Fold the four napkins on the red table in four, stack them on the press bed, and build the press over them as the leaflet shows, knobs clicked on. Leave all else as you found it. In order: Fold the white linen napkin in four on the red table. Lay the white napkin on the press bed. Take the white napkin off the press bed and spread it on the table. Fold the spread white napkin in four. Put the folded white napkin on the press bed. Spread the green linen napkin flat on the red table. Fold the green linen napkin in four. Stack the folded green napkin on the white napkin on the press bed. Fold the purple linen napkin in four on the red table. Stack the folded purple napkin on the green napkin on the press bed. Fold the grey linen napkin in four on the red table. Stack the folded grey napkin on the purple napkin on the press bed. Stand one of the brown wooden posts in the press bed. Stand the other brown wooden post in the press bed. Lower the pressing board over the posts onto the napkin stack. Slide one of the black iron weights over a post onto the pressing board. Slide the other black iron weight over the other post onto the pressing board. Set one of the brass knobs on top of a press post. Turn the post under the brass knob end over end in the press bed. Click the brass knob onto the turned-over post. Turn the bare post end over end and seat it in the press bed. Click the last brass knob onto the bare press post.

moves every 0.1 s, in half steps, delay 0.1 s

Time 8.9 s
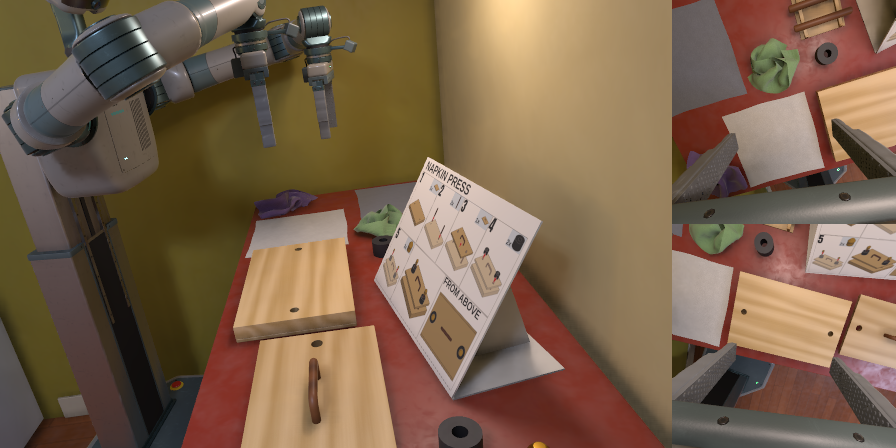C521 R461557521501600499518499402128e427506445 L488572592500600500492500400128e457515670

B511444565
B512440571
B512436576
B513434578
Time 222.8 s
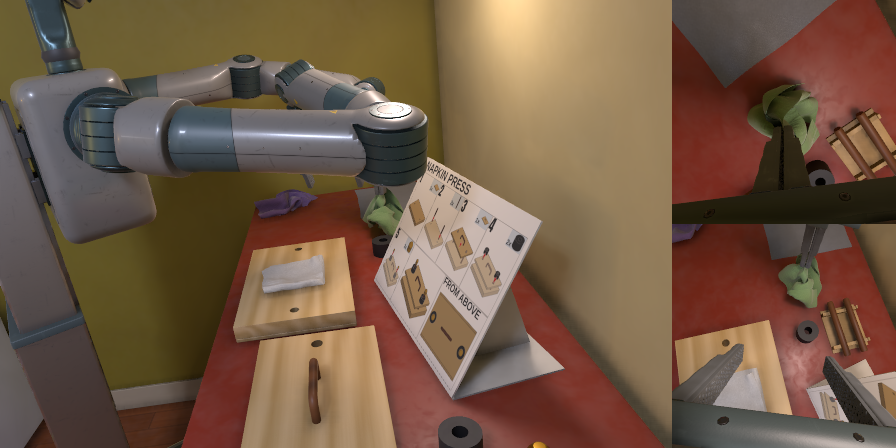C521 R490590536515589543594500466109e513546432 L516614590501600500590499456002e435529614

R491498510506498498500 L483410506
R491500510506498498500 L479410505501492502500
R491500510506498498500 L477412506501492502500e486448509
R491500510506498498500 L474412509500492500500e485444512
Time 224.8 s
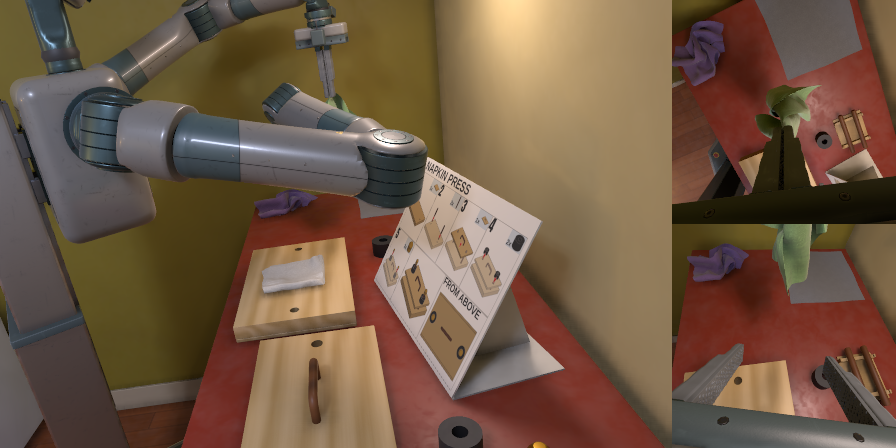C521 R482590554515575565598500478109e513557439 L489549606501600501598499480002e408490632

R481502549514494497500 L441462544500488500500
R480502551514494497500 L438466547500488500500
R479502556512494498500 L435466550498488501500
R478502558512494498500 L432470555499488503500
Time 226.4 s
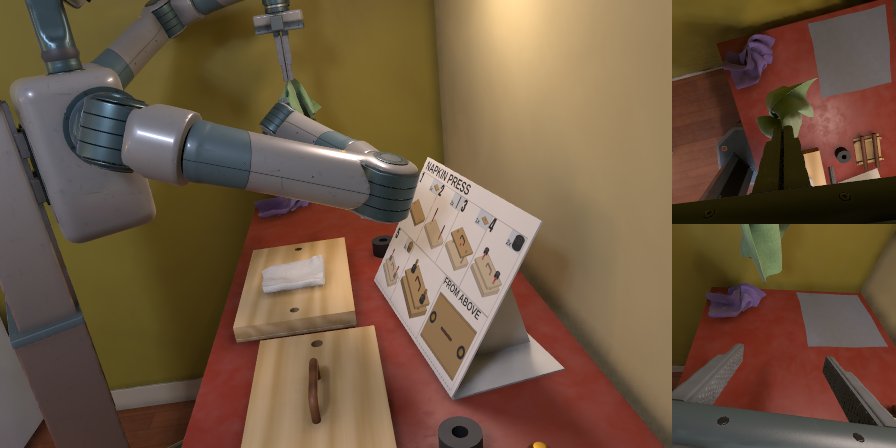C521 R474592577511562578599500486109e511569455 L464539628500600500600500495002e381486646

hold
hold
R501498496 L499498496
hold
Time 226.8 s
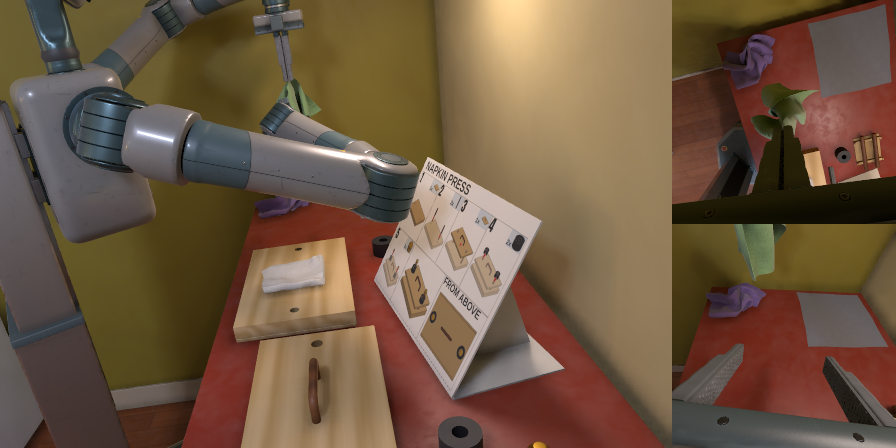C521 R474592577511562578599500486109e511569455 L464539628501600500600500495002e381486646

hold
hold
hold
hold
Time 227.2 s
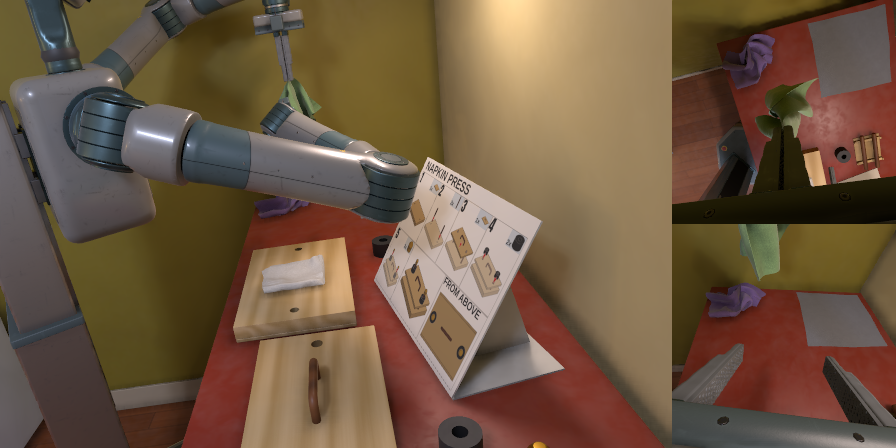C521 R474592577511562578599500486109e511569455 L464539627501600500600500495002e382486646

hold
hold
hold
hold
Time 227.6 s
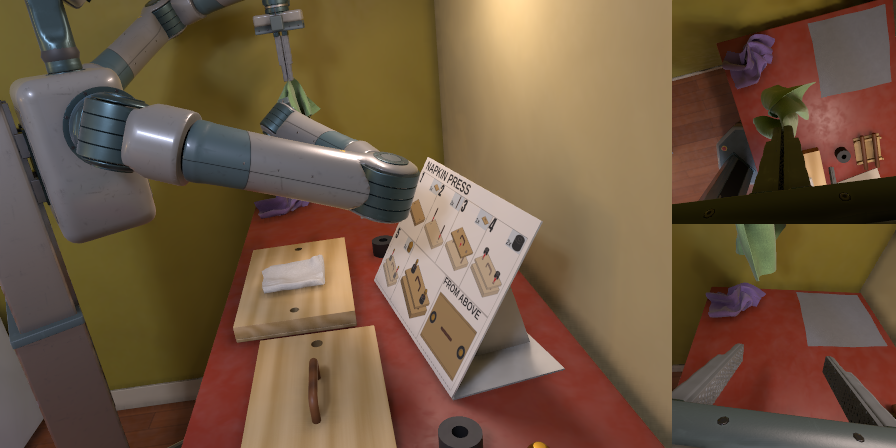C521 R474592577511562578599500486109e511569455 L464539627500600500600500495002e382486646

hold
hold
hold
hold
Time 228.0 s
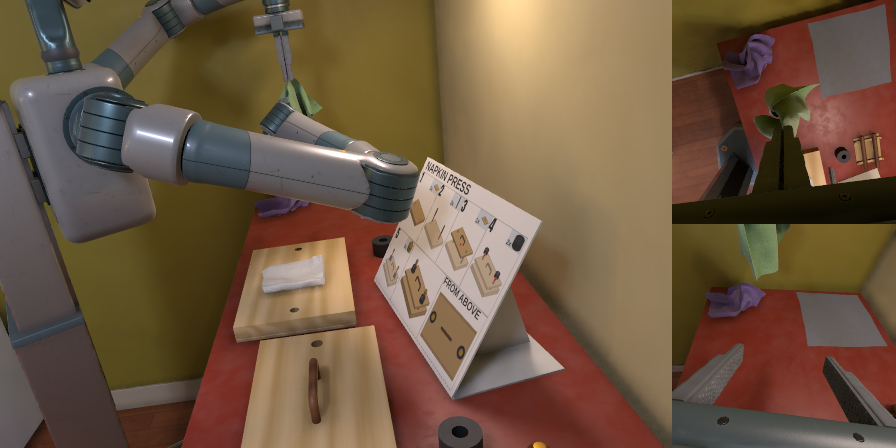C521 R474592577511562578599500486109e511569455 L464539627500600500600500495002e382486646

hold
hold
hold
hold
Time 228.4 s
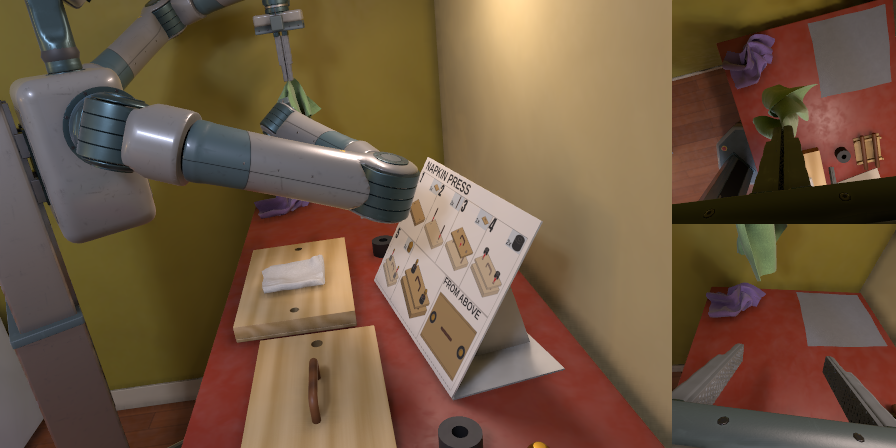C521 R474592577511562578599500486109e511569455 L464539627500600500600500495002e382486646

hold
hold
hold
hold
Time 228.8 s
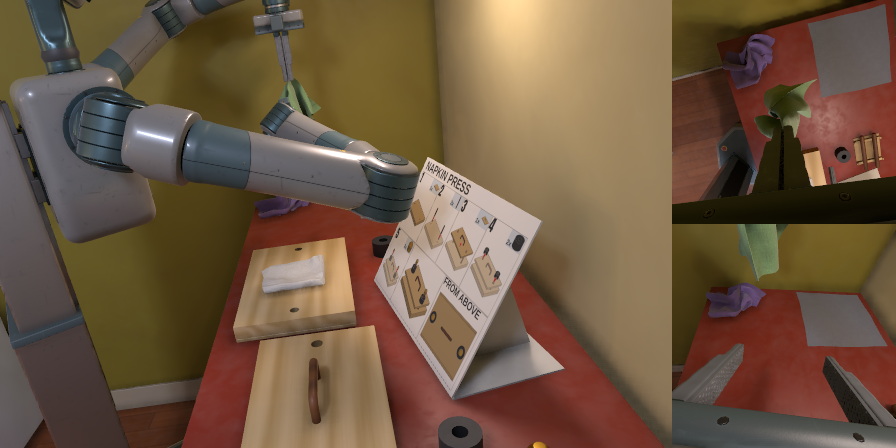C521 R474592577511562578599500486109e511569455 L464539627501600500600500495002e382486646

hold
hold
hold
hold
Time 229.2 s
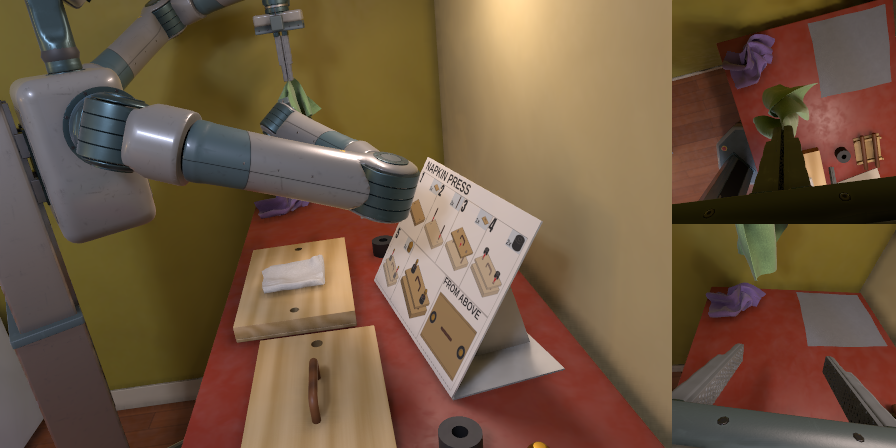C521 R474592577511562578599500486109e511569455 L464539627500600500600500495002e382486646

hold
hold
hold
hold
R497490499506498498500
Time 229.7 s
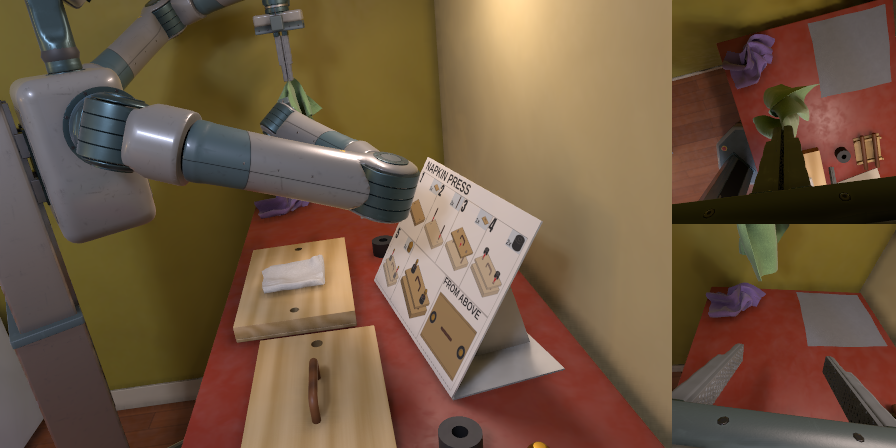C521 R474592577511562578599500486109e511569455 L464539627501600500600500495002e382486646

R495480498510496499500
R492468496518494498500
R490460495525492498500
R490454495528492497500
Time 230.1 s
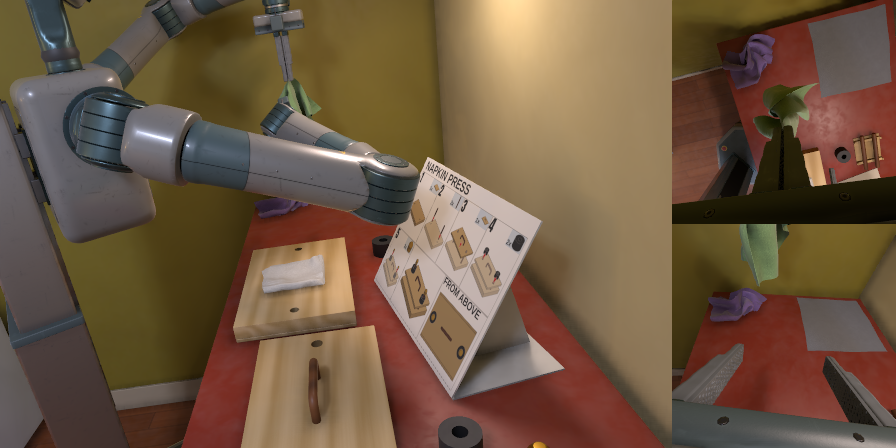C521 R474589577510557582599500488109e510570451 L464539627501600500600500495002e382486646

R490452495528492497500
R490454495528492497500
R490458495527492497500
R492464496521494499500
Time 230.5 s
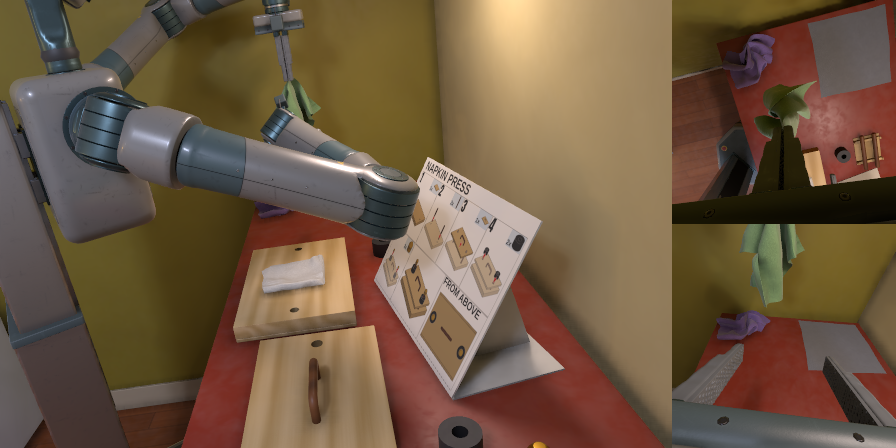C521 R472581576507543590600500493109e509573443 L464539627501600500600499495002e382486646

R492472496516496499500
R495482498
hold
hold
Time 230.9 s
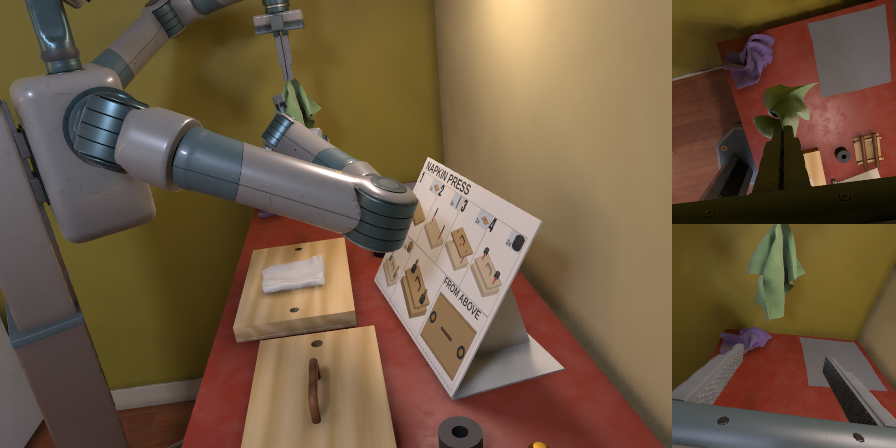C521 R472577575505535594600500495109e507575441 L464539627500600500600500495002e382486646

hold
hold
R493498509502498499493
R490498520502498499478
R483498536504496501500
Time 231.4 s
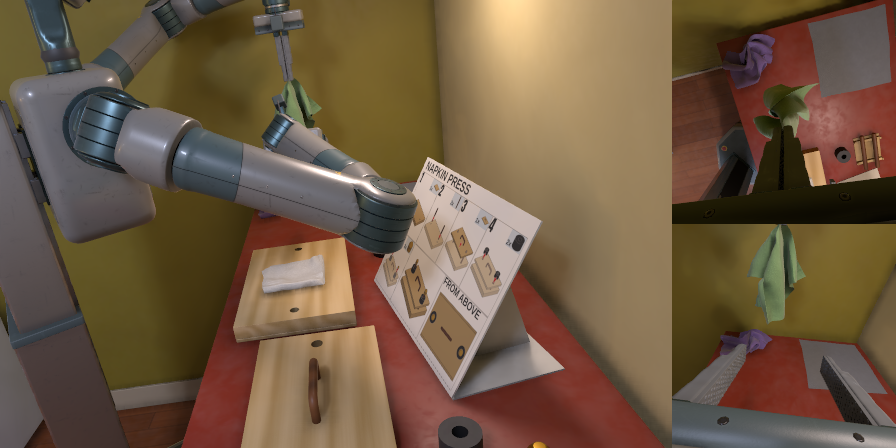C521 R471577577504534594600499496087e507575442 L464539627500600500600500495002e382486646

R480500545504494501486
R478500552504494501500
R478498552506494500485
R476498553506494500500
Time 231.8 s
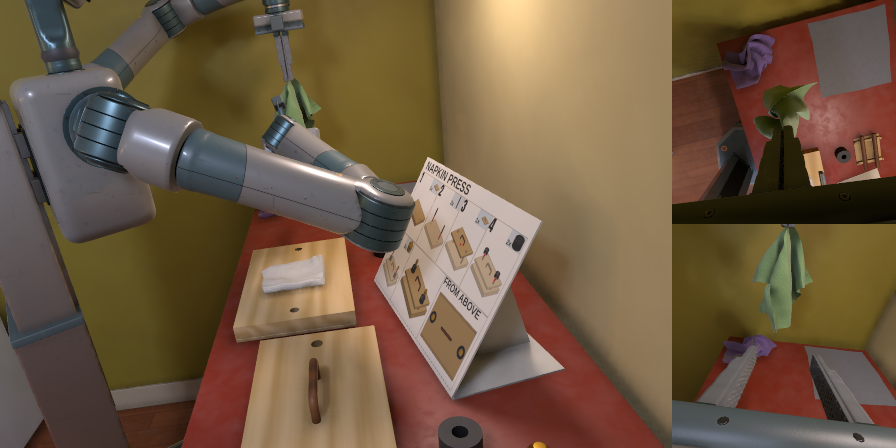C521 R468577585501531595600500499058e507578450 L464539627500600500600500495002e382486646

R476498553506494500488
R479498550504494501500
R480498545504494501494
R483498537
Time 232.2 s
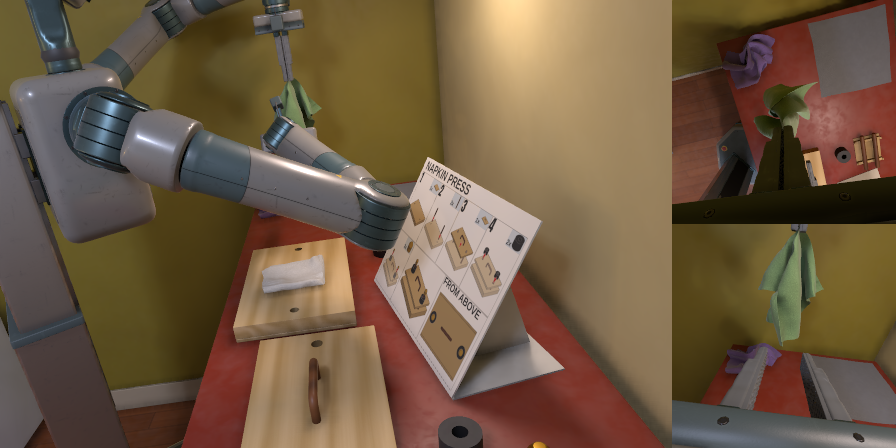C521 R465577594498529596600500502040e506581458 L464539627500600500600500495002e382486646

R486498528504496499500
L499498496
hold
R497498499500500500500
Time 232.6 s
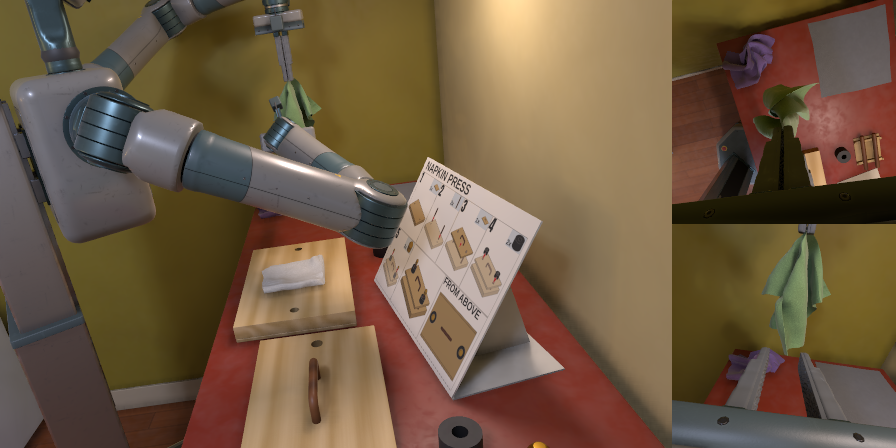C521 R463577597496527596600500504040e505582462 L464539627501600500600499495002e382486646

hold
hold
R497498499
hold
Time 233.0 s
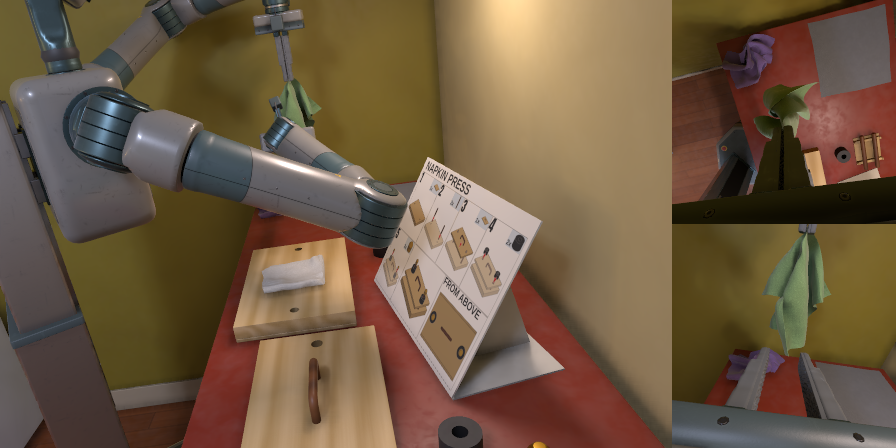C521 R463577597496527596600500504040e505582462 L464539627501600500600500495002e382486646

hold
hold
R498500505
R498500513500500500497
R500502525
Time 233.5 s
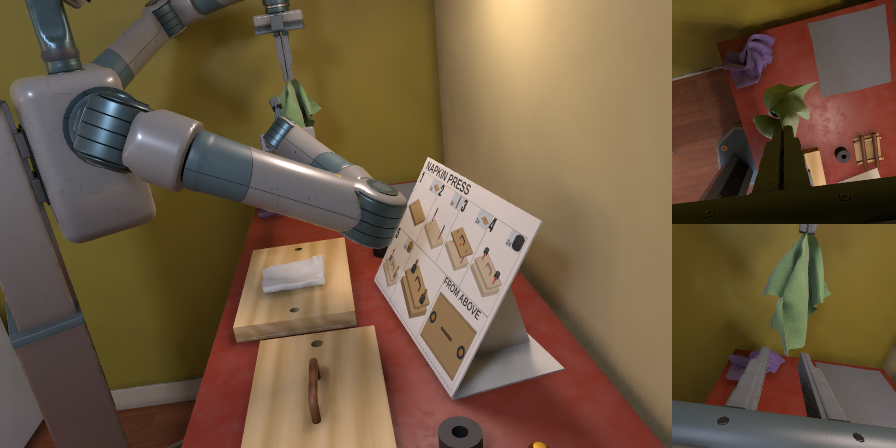C521 R463578598496527596600500504037e505582463 L464539627501600500600500495002e382486646

R500504532
R500504536
R500504538
R500502536
